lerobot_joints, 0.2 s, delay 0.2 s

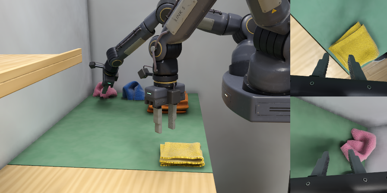R joints -10 79 -40 55 -31 30 11, 715 -351 858, 39 -53 -75, 17 -76 63, 41. L joints 40 36 30 120 -63 41 -7, 378 286 892, 0 0 -100, -71 -71 0, 40. Torso joints 584. Base. Camera 335 1107 1192, 11 -96 -25, -99 -11 -2
{"right_j1.pos": -10.2, "right_j2.pos": 78.8, "right_j3.pos": -40.5, "right_j4.pos": 55.1, "right_j5.pos": -30.7, "right_j6.pos": 29.7, "right_j7.pos": 10.8, "right_grip.pos": 37, "left_j1.pos": 40.0, "left_j2.pos": 35.8, "left_j3.pos": 30.2, "left_j4.pos": 119.9, "left_j5.pos": -63.4, "left_j6.pos": 41.3, "left_j7.pos": -6.6, "left_grip.pos": 36, "t1.pos": 584.2, "forward.pos": 0.0, "left.pos": 0.0, "turn_left.pos": 0.0}

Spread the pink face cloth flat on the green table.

{"right_j1.pos": -2.3, "right_j2.pos": 72.4, "right_j3.pos": -29.7, "right_j4.pos": 57.3, "right_j5.pos": -34.1, "right_j6.pos": 24.2, "right_j7.pos": -10.4, "right_grip.pos": 37, "left_j1.pos": 40.0, "left_j2.pos": 35.8, "left_j3.pos": 30.2, "left_j4.pos": 119.9, "left_j5.pos": -63.4, "left_j6.pos": 41.3, "left_j7.pos": -6.6, "left_grip.pos": 36, "t1.pos": 584.2, "forward.pos": 0.0, "left.pos": 0.0, "turn_left.pos": 0.0}
